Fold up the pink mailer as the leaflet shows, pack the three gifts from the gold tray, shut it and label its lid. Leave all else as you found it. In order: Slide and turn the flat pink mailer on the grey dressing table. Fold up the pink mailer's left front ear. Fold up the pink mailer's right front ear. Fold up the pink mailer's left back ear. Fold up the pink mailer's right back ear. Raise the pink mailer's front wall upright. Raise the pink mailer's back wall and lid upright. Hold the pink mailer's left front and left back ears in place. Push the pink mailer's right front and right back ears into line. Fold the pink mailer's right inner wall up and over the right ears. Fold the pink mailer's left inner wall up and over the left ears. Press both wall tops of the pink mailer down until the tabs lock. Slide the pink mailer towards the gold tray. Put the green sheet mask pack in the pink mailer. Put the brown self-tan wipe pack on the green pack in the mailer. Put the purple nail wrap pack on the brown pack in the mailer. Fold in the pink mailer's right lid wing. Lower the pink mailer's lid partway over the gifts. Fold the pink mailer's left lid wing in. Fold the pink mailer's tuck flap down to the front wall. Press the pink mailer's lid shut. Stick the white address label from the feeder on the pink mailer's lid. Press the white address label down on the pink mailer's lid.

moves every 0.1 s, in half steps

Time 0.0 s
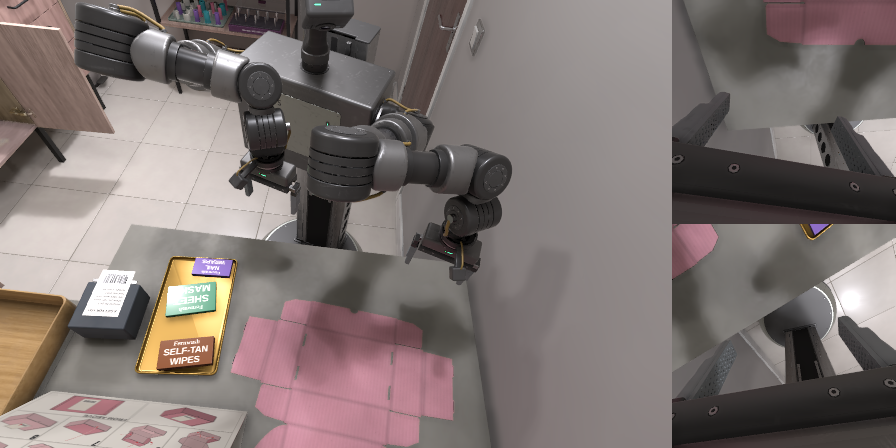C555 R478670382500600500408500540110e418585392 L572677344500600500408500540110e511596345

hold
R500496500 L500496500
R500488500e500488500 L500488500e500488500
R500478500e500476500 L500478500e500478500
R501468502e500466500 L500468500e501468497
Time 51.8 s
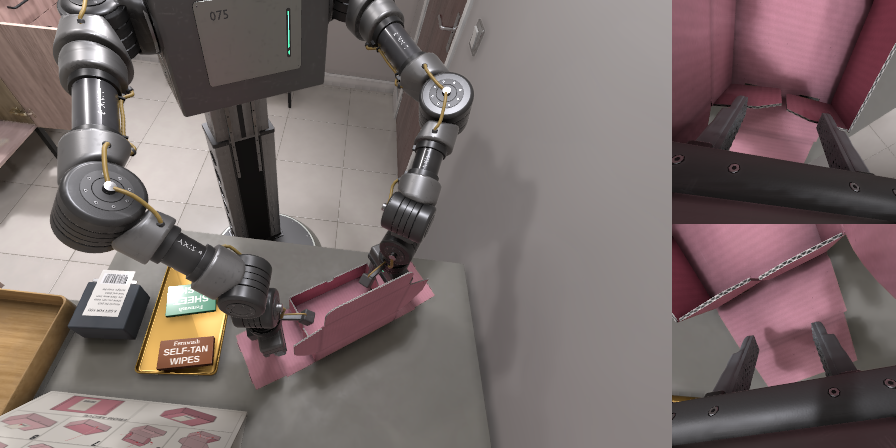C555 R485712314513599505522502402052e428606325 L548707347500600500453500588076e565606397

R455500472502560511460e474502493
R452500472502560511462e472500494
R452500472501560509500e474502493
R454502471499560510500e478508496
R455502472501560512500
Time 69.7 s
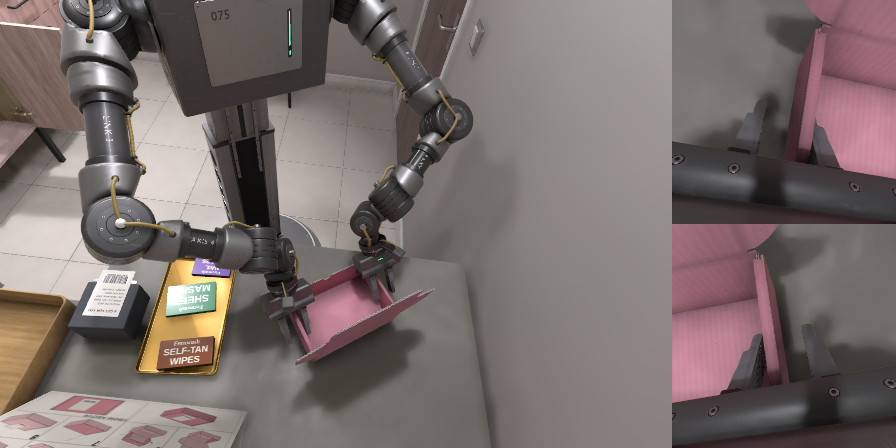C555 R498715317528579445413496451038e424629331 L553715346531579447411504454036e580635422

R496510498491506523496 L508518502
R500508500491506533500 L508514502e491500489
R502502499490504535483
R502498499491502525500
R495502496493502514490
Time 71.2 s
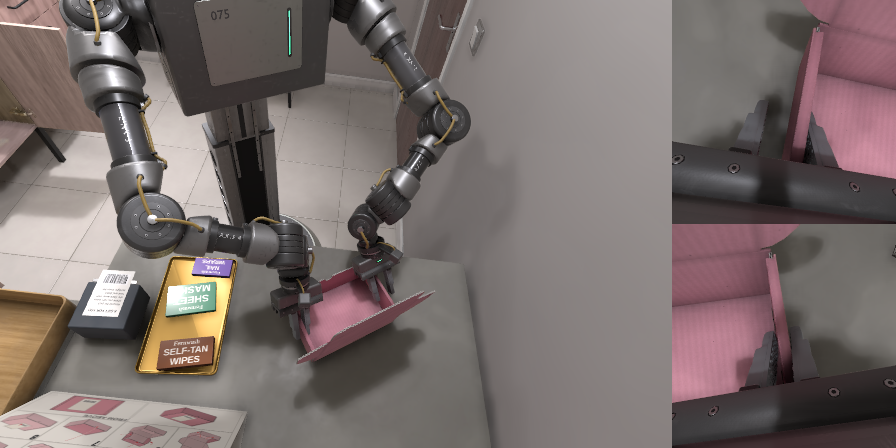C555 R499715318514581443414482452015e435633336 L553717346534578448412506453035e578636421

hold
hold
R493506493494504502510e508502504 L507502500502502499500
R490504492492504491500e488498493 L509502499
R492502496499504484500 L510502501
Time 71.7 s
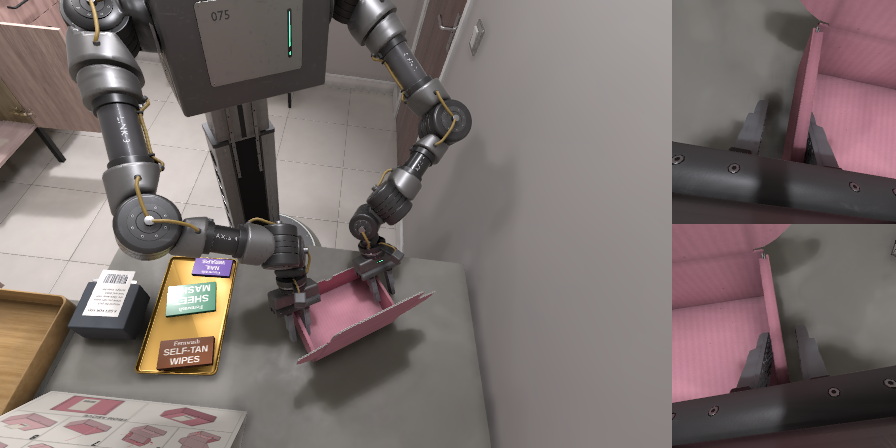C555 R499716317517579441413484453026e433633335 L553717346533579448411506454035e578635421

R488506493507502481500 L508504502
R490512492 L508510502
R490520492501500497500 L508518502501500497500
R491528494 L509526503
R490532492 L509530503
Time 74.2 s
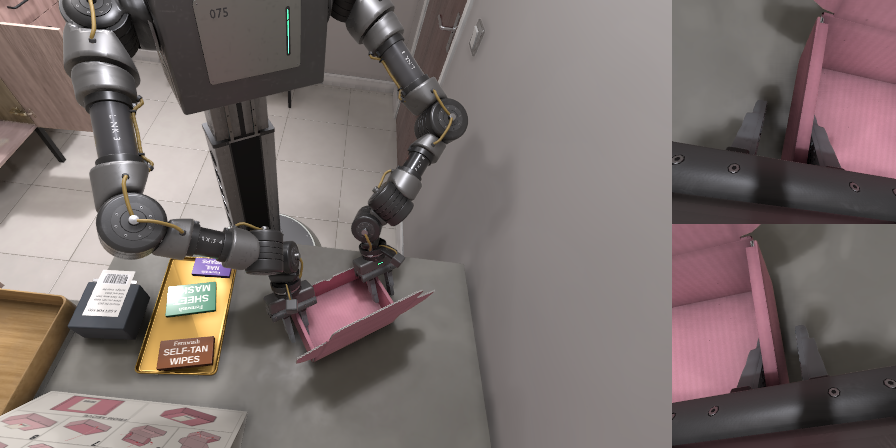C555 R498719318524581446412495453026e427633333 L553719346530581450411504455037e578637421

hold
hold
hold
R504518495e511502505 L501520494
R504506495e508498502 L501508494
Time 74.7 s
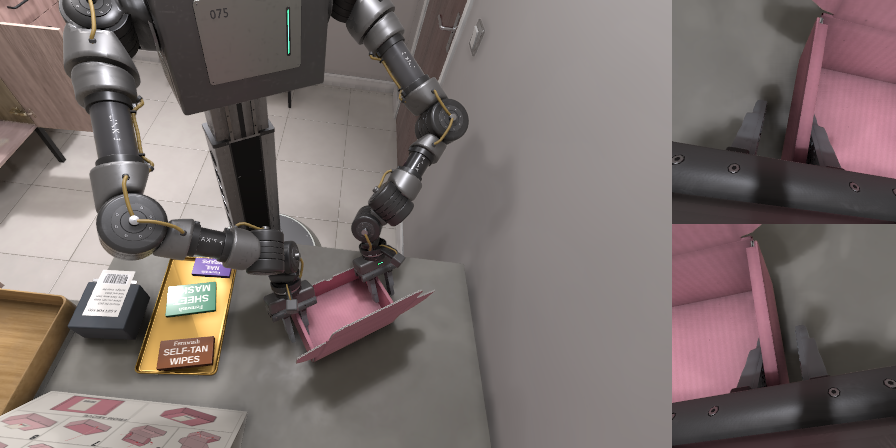C555 R498719318524581447412495453026e428633333 L553719346530581450411505455037e578636421

R506494494e506496501 L500496493493500490500
R506484494 L500486493
R504486495 L498486494
hold
L499498498
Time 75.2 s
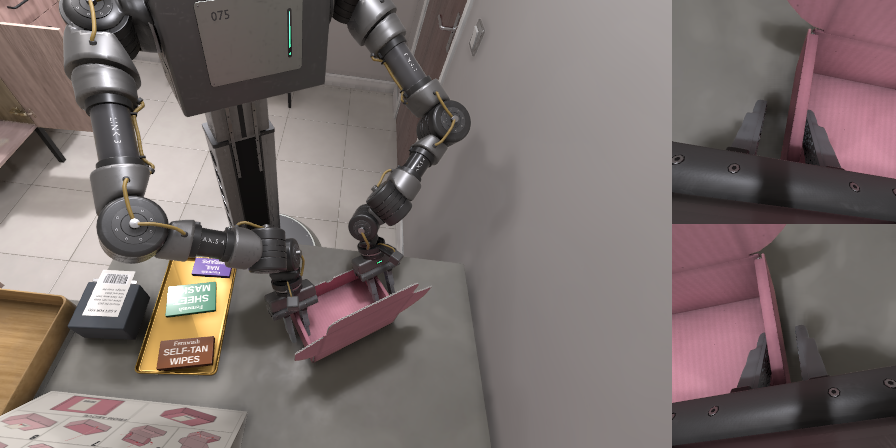C555 R499717317524579443412493454025e428632333 L553717345533579448411507455037e578636421

R501500502
hold
hold
R498502501 L499504503
R498504504
hold
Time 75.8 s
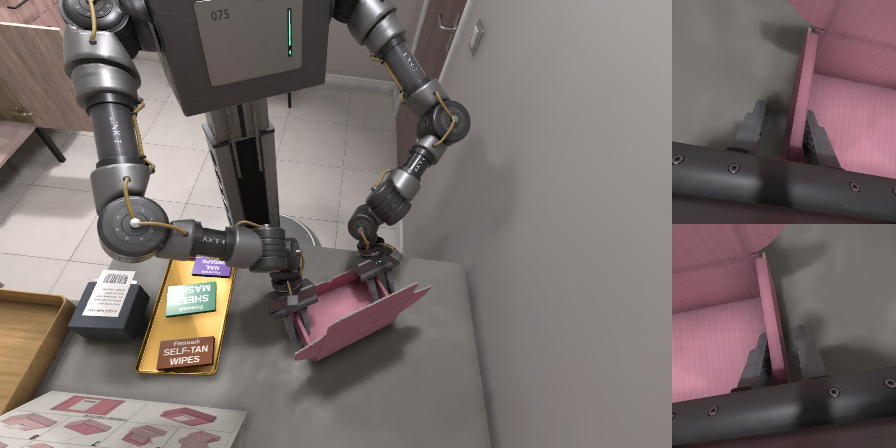C555 R499717317524579443412493454025e428632333 L553717345533578448411507455037e578636421

hold
hold
R491494494500500500510 L505494504
R480486492 L506488506
R470486498 L491488511
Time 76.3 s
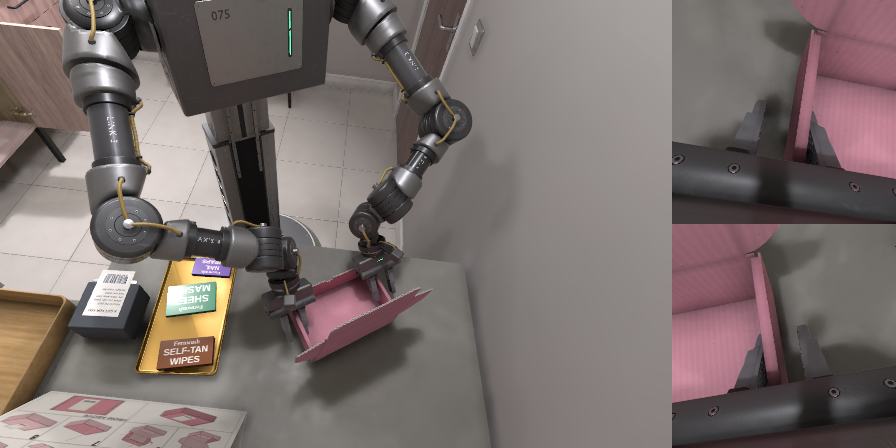C555 R497715317524579443412493453035e426631332 L553715346533578447411507455038e579635421

R458492509500502500500 L473492518e493508497
R444498520e461506492 L452498525502500499500e481518493
R429500528e444518499 L441500527e473528496
R430502525499502503500e436528504 L441502527500502500500e471532500
R439506521e447524507 L452506522e474528501
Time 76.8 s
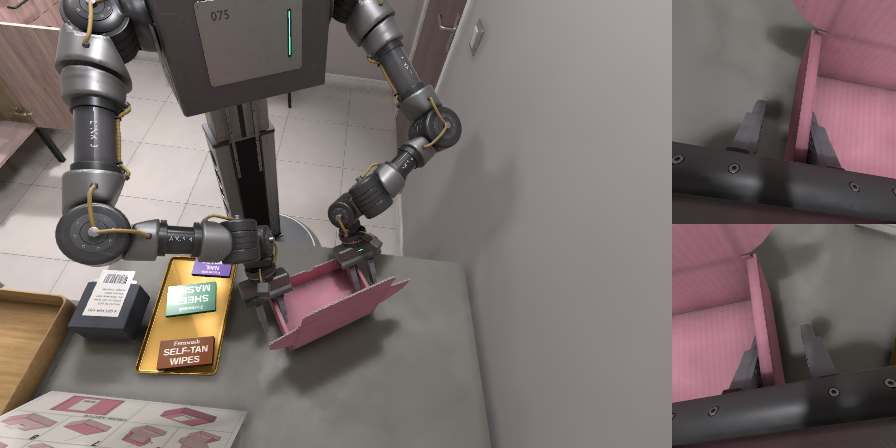C555 R482714323524579443411494454036e413634331 L539715352531579447410506456038e574640421

R460516512498502501500e469512504 L472516516e482518498
R483522507e489504502 L490522507501500497497
R505514504502502499500e504502502 L491514497498500501500
R519500507502502496500 L483502489498500504500
R517496508502500496500 L483498492
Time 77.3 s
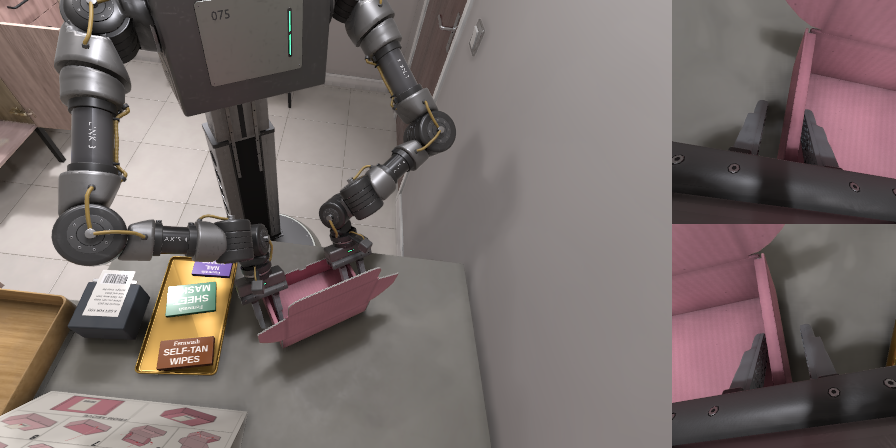C555 R482717326525579444411496455035e410636332 L534717352530578446410504456035e571642419

L491498497499500503500
hold
hold
hold
hold
hold
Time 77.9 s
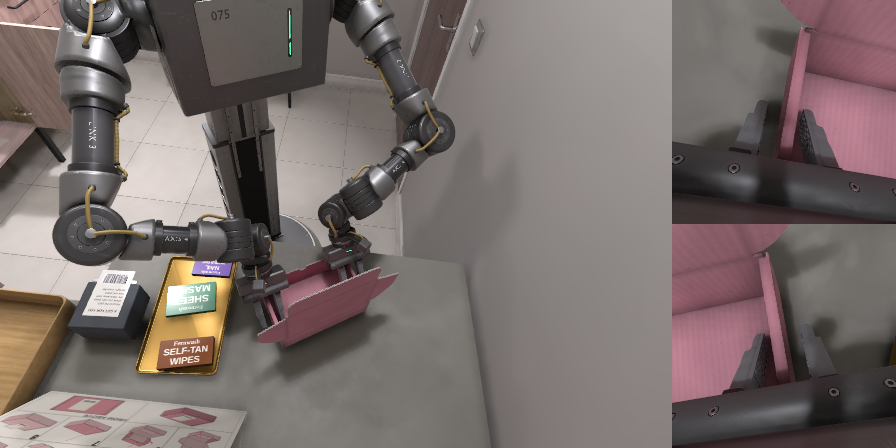C555 R482717326525579444411496455035e411636332 L533717351529579446410503456035e571642419

hold
R500498500 L500498500
hold
hold
hold
R502470499510480501524 L499470498507520507525
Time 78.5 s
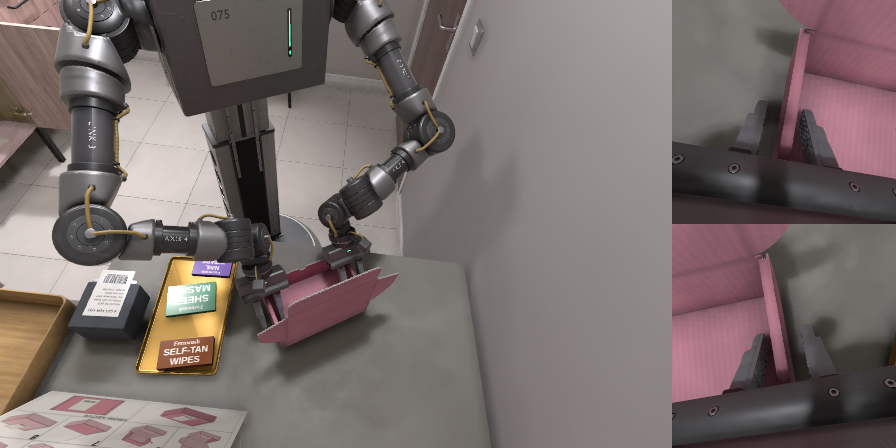C555 R482716326526580445412497453035e411636332 L533716352528579446409503458035e571642419

R504438499520460501500 L498438497513540513500
R504426499521454503500 L498424497515548516500
R499434503521454503540e454422471 L497430499517550515485
R484450506518460505537e453440480 L500440507513552508500
R466470510512466507500e450460490 L503454515508554504500
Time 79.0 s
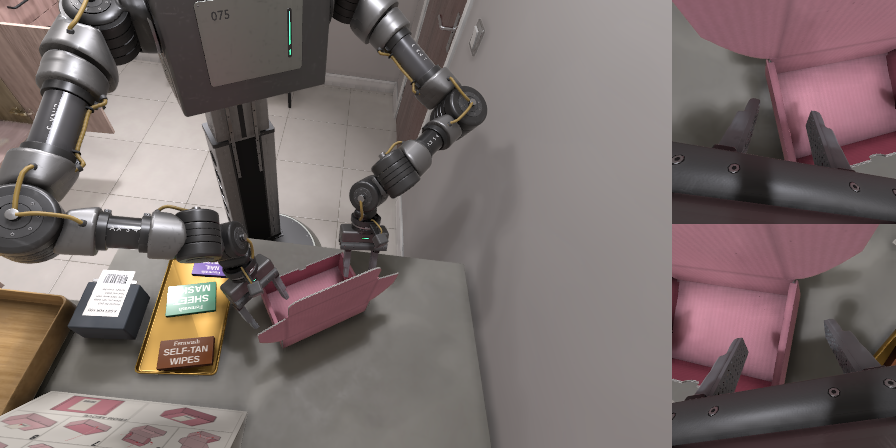C555 R480700327539588473436505424090e398618324 L533699352496587451400496502044e584628422

R430486518508462512500 L506464520506554501500
R398494524507454517500 L507468522503554498500e534460523
R382496528506448520500 L507470524502554496500e530460521
R380498529505448518500 L507472524502554496500e527462518
R383502530506450520500 L508474523502554496500
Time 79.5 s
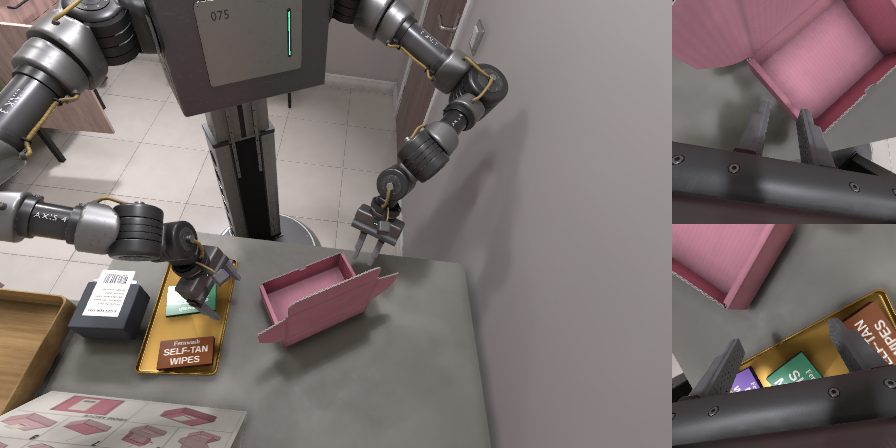C555 R452698334533594494474503404091e376609326 L535691358476589461413498550030e593617428

R390508530506452523500 L511474524501554497500
R407520526502454525500 L512474526501554497500
R424532519497458528500 L512472526502554496500
R440550518494464535500 L512472526501554494500
R457556514493468536500 L511476524502550496500
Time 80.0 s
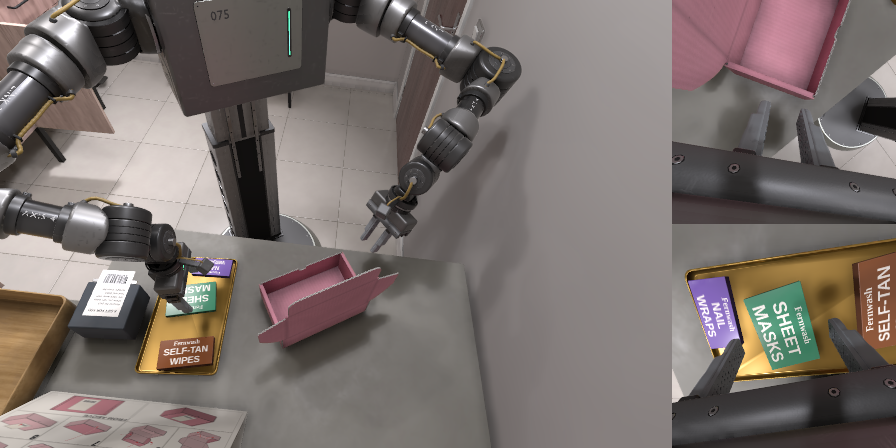C555 R431707341507600502512501401091e372608327 L538683365464590477448500585030e597608430

R477538508494480523500 L507486514502532499500
R492514503 L503494505
hold
hold
hold
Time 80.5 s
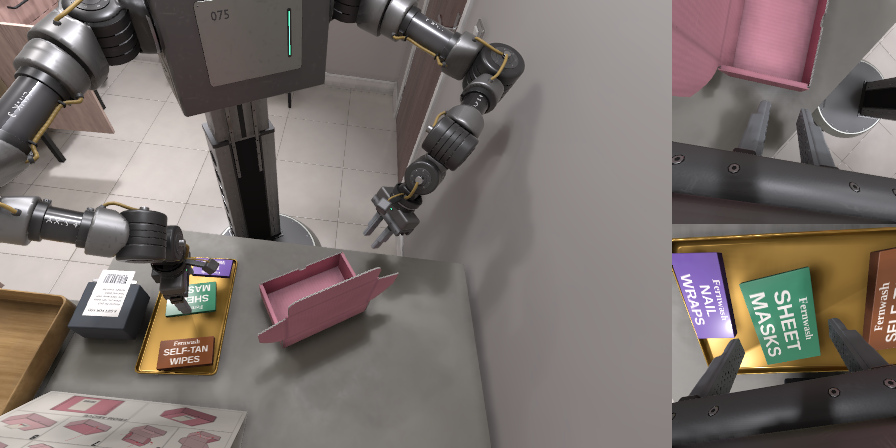C555 R429710341501600500518500402091e378610326 L538682366462591481456500590030e597606429

hold
R503500501 L502502499
R503500501 L502502499
hold
hold
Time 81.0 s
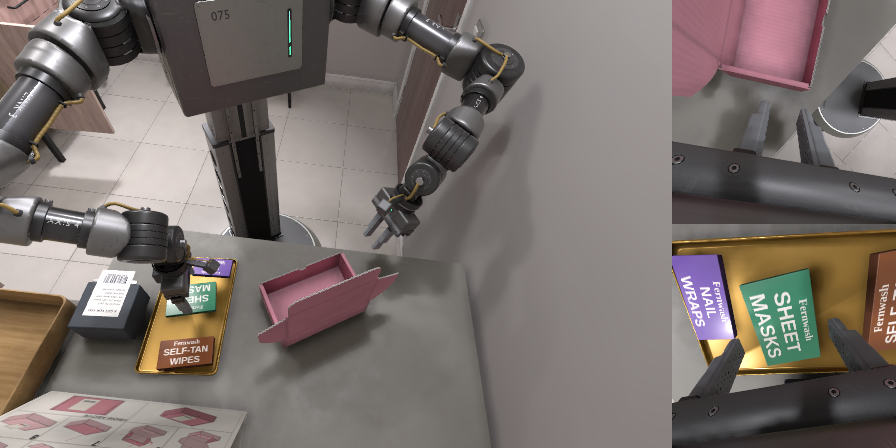C555 R430710341500600500518500402091e379610326 L539682366462591481456500590030e597606429

R496532501501502502500e508514502
R493562500e511532505
R493558500
R498536501 L500500500
R500516500
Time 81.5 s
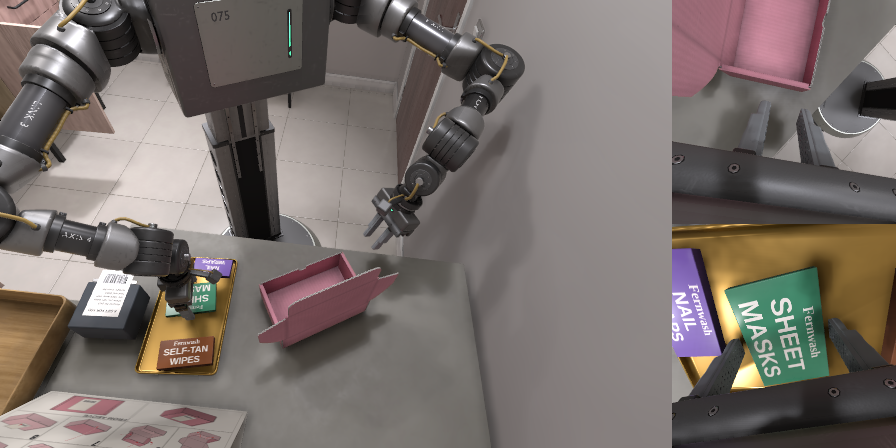C555 R429721341500600501517501401091e380616327 L539682366462591481456500590030e597606429

R498506501
hold
R500500500498500501497
R500500500500500500496
R500500500500500500500
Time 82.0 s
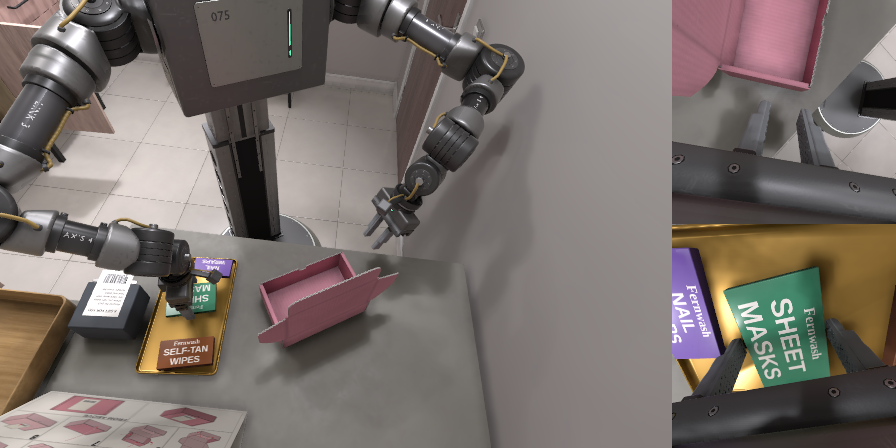C555 R428722341500600500517500401087e380617327 L539682366462591481456500590030e597606429

R500500500500500500497
hold
R500498500500500500497
hold
R500500500500500500497
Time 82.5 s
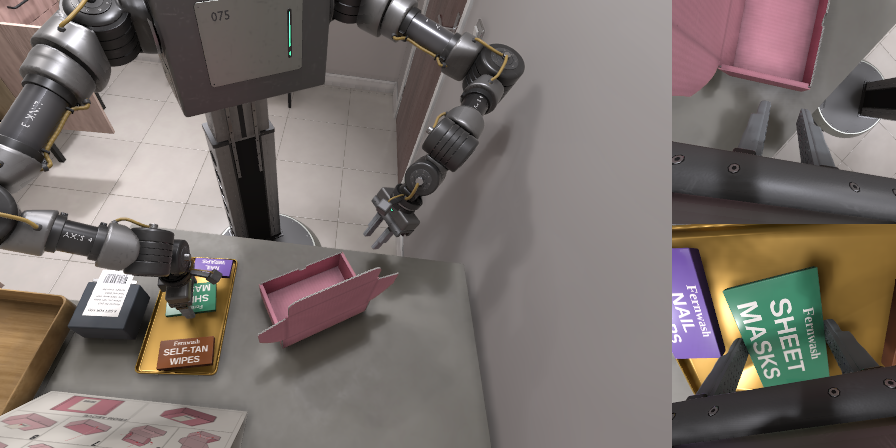C555 R429721341500600500517500401081e380617327 L539682366462591481456500590030e597606429

hold
R498500501500500500497
hold
R500500500
hold
R500494500
R500484500
R502454499
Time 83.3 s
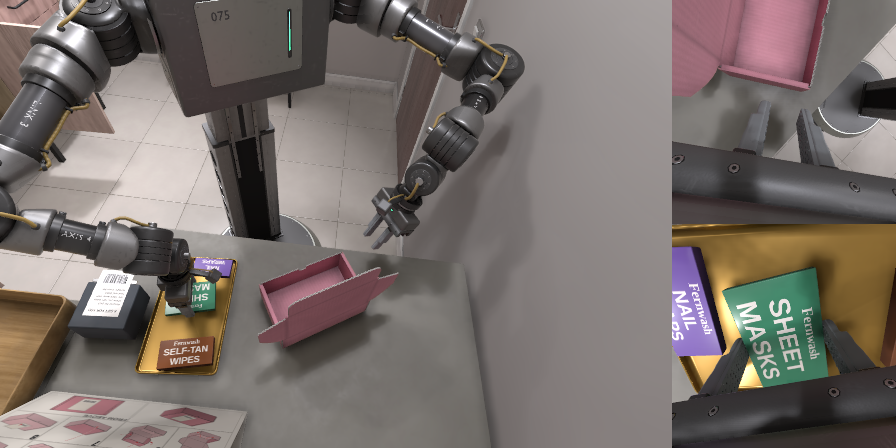C555 R428720341499600500517500401078e380616327 L539682366462591481456500590030e597606429

R503430501
R501446502
R499480503
R498498501
hold
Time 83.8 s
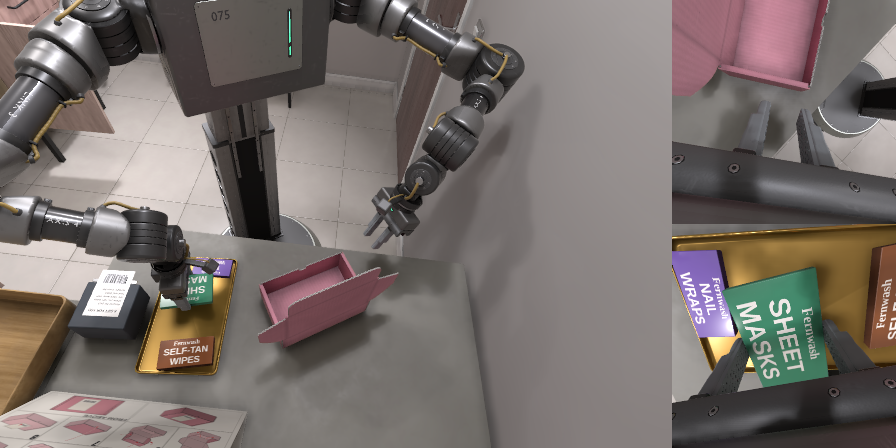C555 R429710341500600500517500401078e378610325 L539682366462591481456500590030e597606429

hold
hold
hold
hold
hold
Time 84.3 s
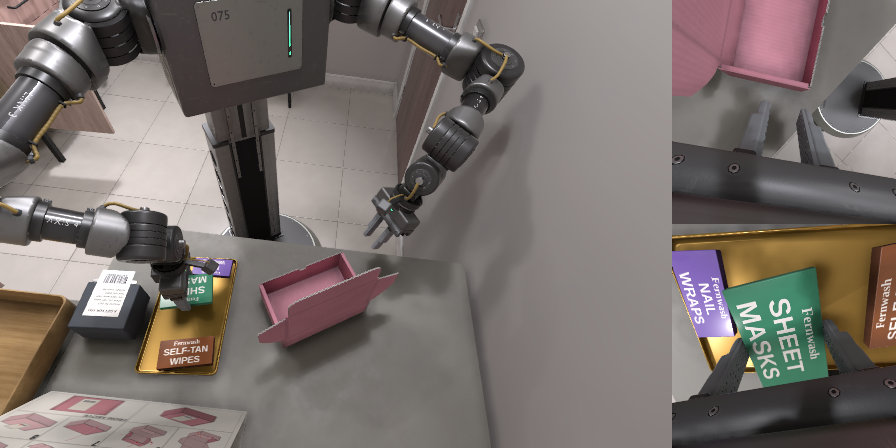C555 R429710341500600500517500401078e378610325 L539682366462591481456500590030e597606429

R523466492504496492500
R551434486507492486500
R574436489504490488500e533460485
R591460500501488494500e573478480
R611480505500488500500e609492480
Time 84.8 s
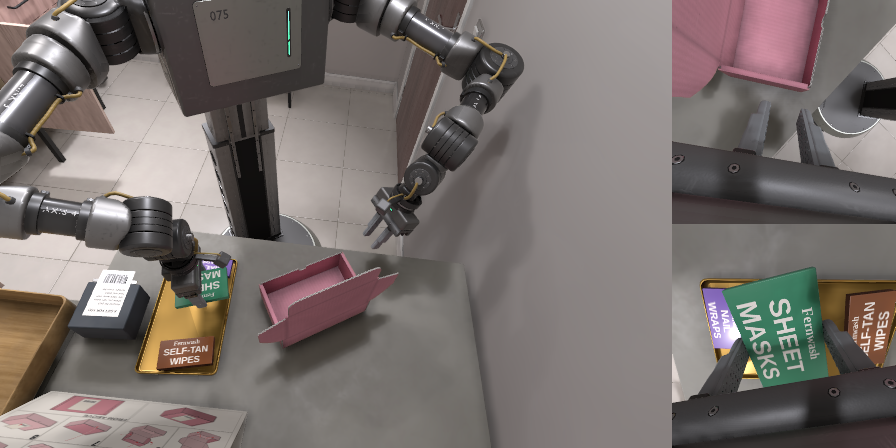C555 R443699339507600504524502403078e385604323 L538682366462591481456500590030e597606429

R626492510499488503500e635500487
R633496512498488504500e646498496
R633496515496488505500
R634496517495486503500
R633498515497486502500
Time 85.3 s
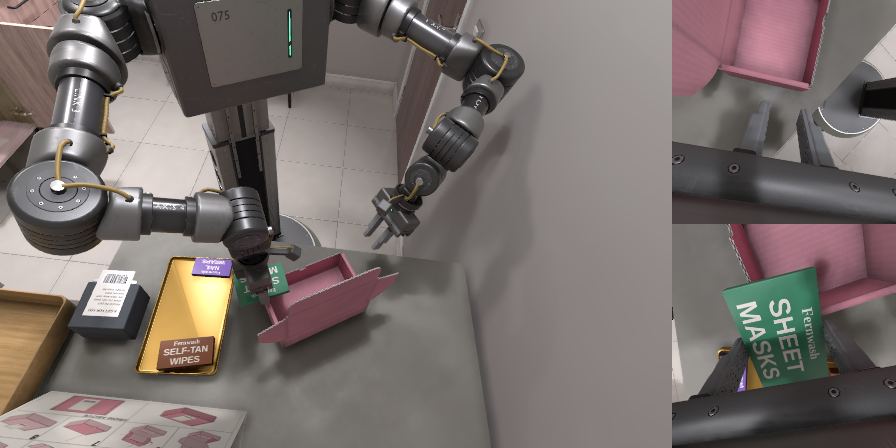C555 R478698342503600502535501406078e423604323 L539682366462591481456500590030e597606429

R630498515498488504500
R627500514496488505500e632492554
R601508512497490502500
R569518507498494501500
R536542500497496499500
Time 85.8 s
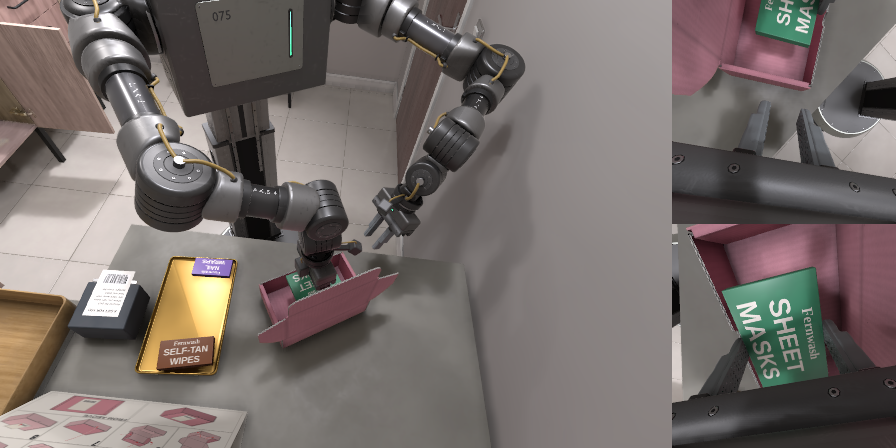C555 R507700345499600501544501410078e453604335 L539682366462590481456500590030e597606429

R514566496
R502586496
R501590494500500500500
R501572497
R500544500499500498508
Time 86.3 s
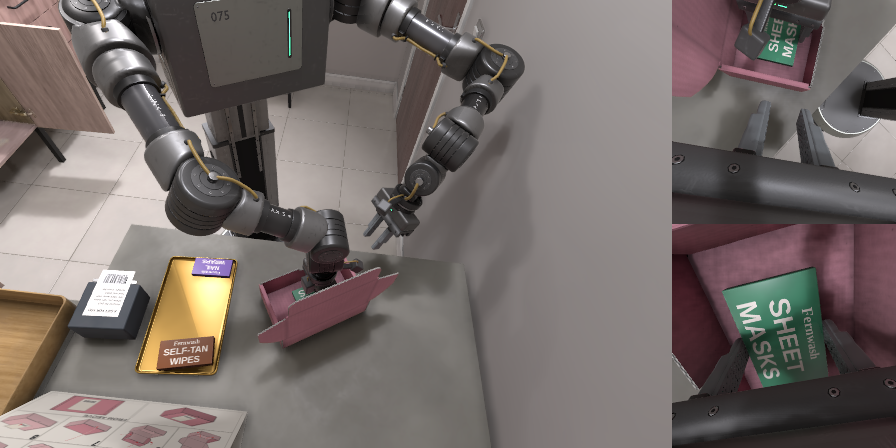C555 R509720344499600501545501411078e458618342 L539682366462591481456500590030e597606429

R497520499
hold
hold
R500500500
hold
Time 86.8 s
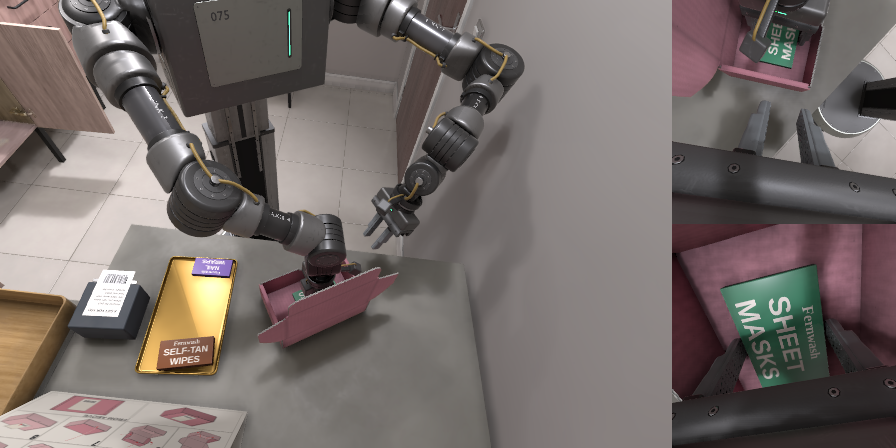C555 R509722344500600500545500411086e457620342 L539682366462591481456500590030e597606429

hold
hold
hold
R498444504e494456480
R496390505
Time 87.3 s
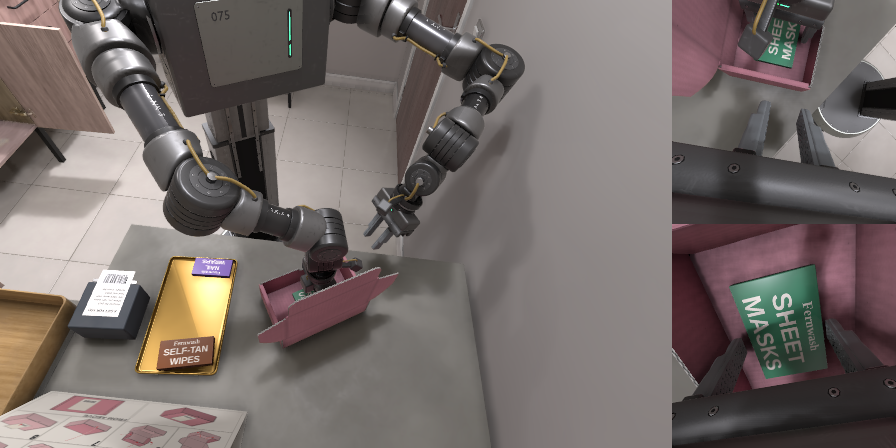C555 R509714344500600500545500411086e457617341 L539682366462591481456500590030e597606429

R491384501
R481412501503502501497
R463442488503504498500
R442468474504508495497
R410488459506510494500
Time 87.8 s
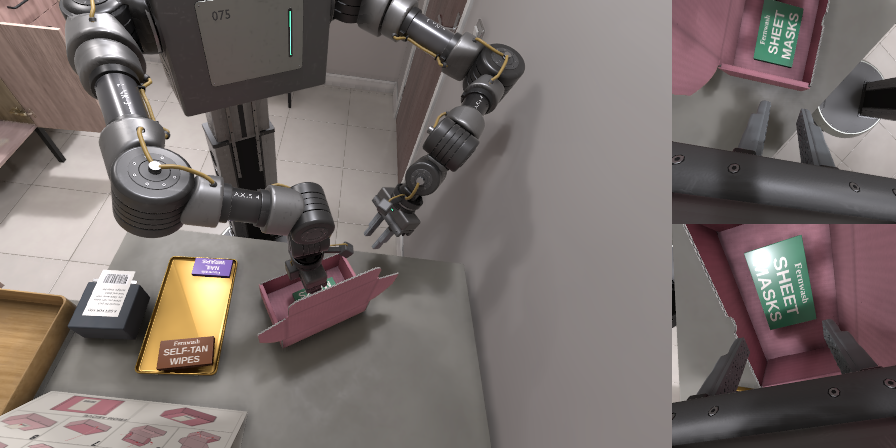C555 R499697341503600502541500409080e445603331 L539682366462590481456500590030e597606429

R387496450506512491497e366496447
R378498447506514491500e355494455
R375498446506514491497e354494468
R377500445506514494500e351498481
R379500441506516494500e361496494
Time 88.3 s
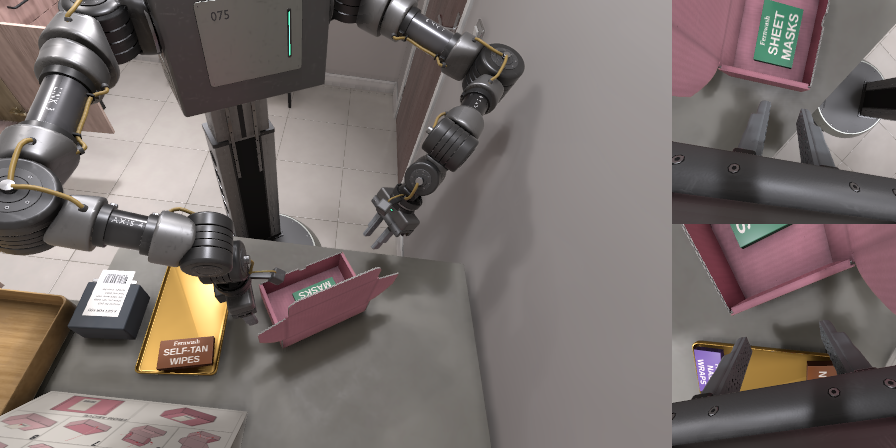C555 R469697328510599505530502405074e407602321 L539682366462591481456500590030e597606429

R380504438503516498500e377492503
R381508437503514501500e391492510
R394514441501512504500e417496512
R412522448497512507500e449502510
R434542455491512516500
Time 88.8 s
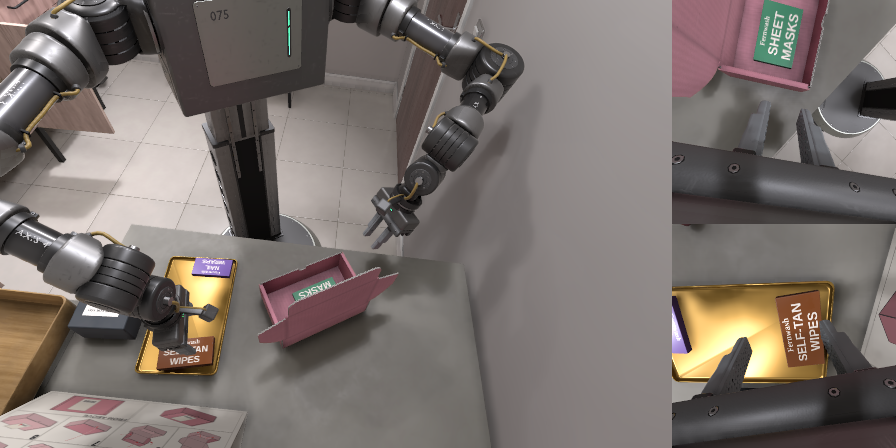C555 R438701312509600504516503401074e382601323 L538682366462591481456500590030e597606429

R455556465490510521500
R480542480494506516500
R494514492
hold
R498498501498500501500
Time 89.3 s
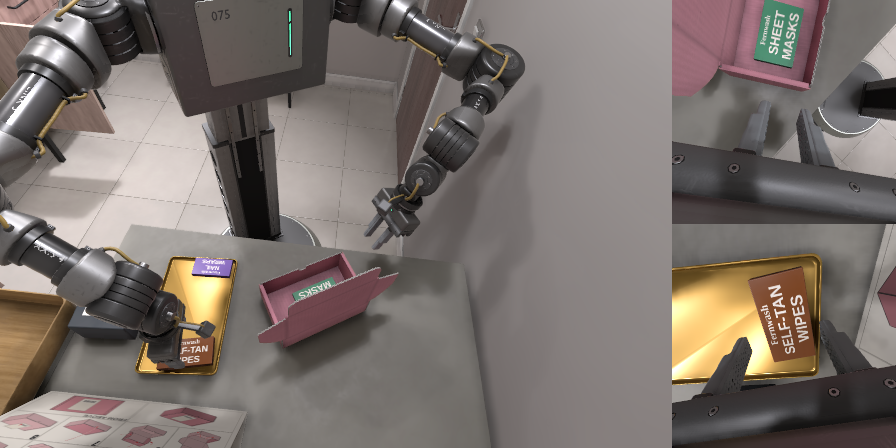C555 R434708308500600501513501401074e385605323 L539682366462591481456500590030e597606429

hold
R501506502
R500532500
R497556499497498499500
R496554501
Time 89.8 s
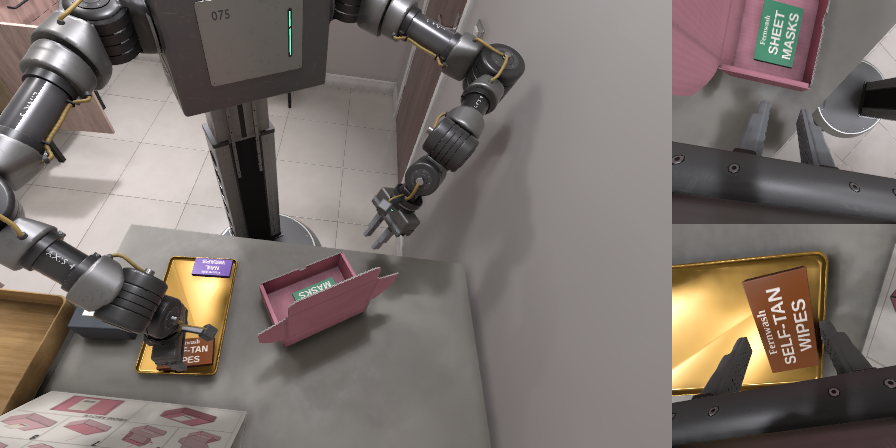C555 R433716308499600499514499401074e387609323 L539682366462591481456500590030e597606429

R498536501
R500516500
hold
hold
R500500500500500500497
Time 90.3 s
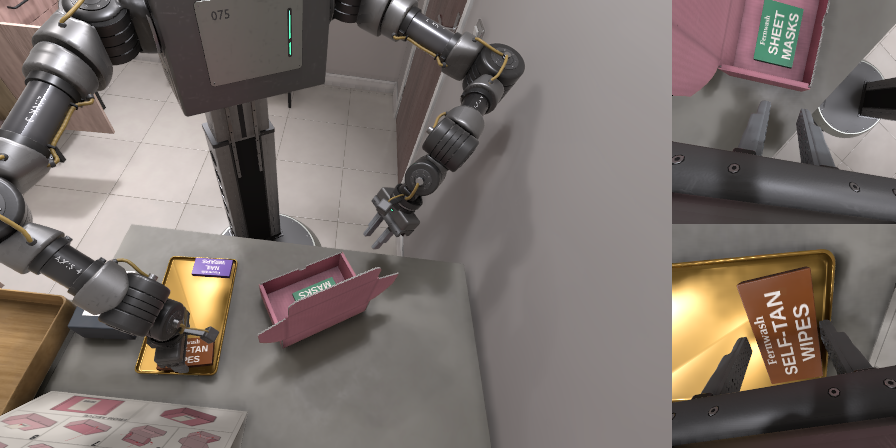C555 R433719308500600499514499401074e387612324 L539682366462591481456500590030e597606429

R500500500500500500496
hold
R500498500500500500497
hold
R500500500500500500497
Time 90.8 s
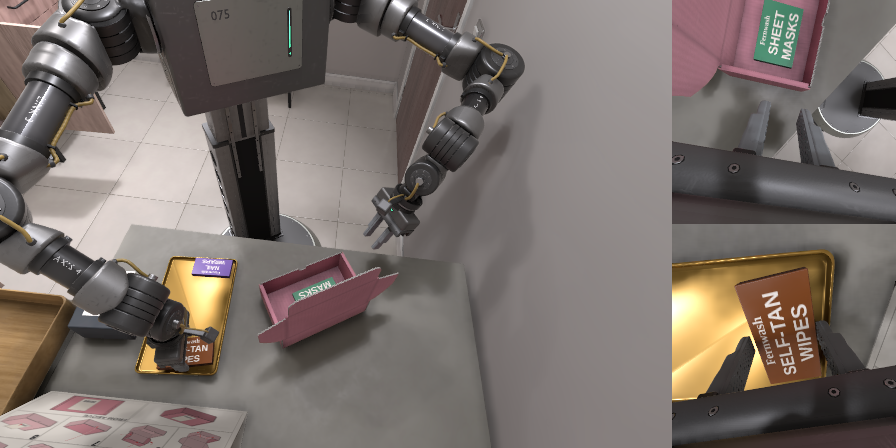C555 R433719308500600499514499401064e388612324 L539682366462591481456500590030e597606429

R498500501
R498500501500500500497
hold
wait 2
R500494500
R500482500
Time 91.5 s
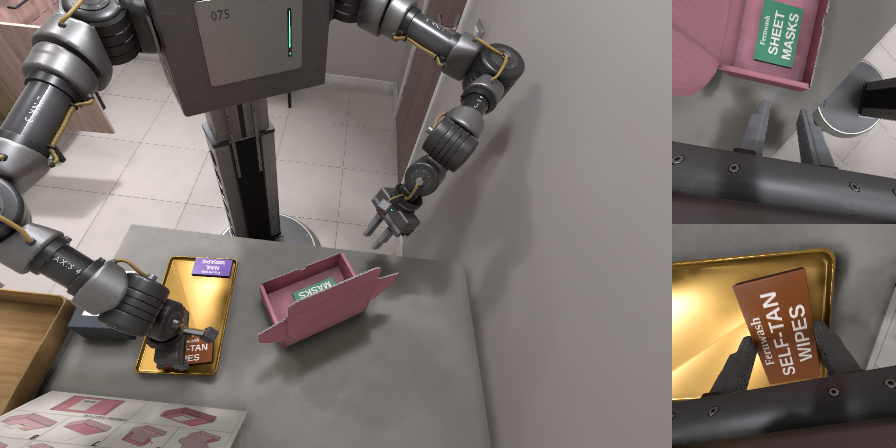C555 R433719308500600499514499401062e387612324 L539682366462591481456500590030e597606429

R501452502
R501430502e486452493
R500446500
hold
R501498502
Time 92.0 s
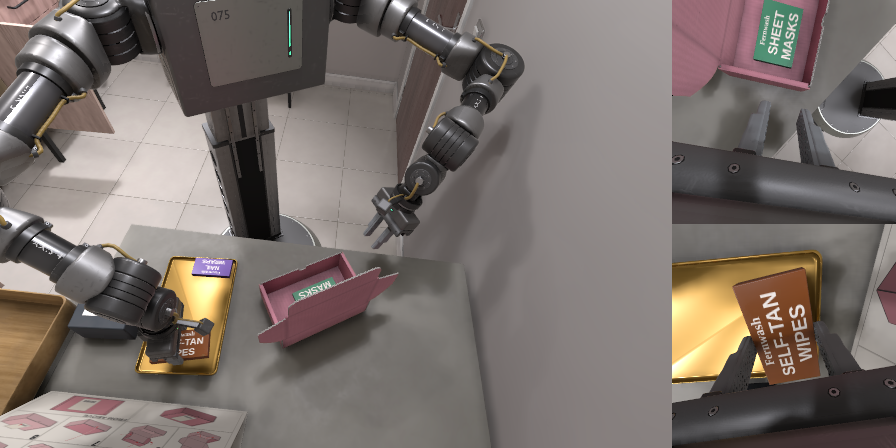C555 R433707308500600499514499401062e385604323 L539682366462591481456500590030e597606429

hold
R504496502502498499500
R515472516504496492500
R534448530507492486500
R555450540506490487500
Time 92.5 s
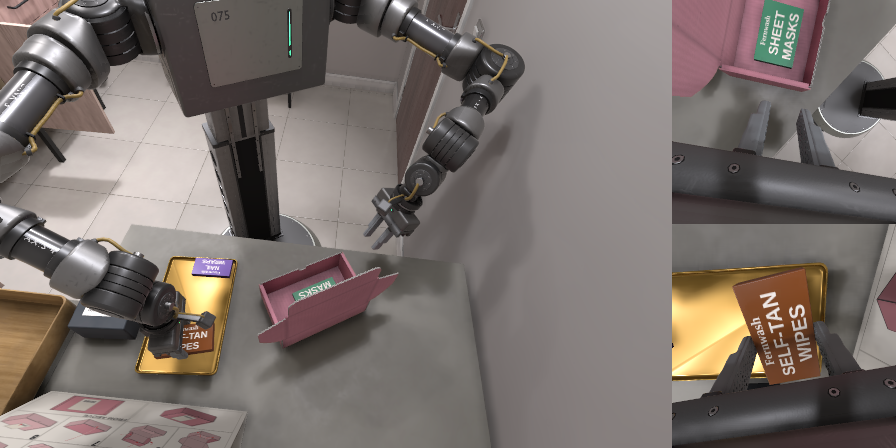C555 R436704310503600501516501401062e383602323 L539682366462591481456500590030e597606429

R573468548504490492500
R596482554502488496500
R611490558501486497500e596502489
R616496560498486501500e614502494
R616496560497486502500e624504502
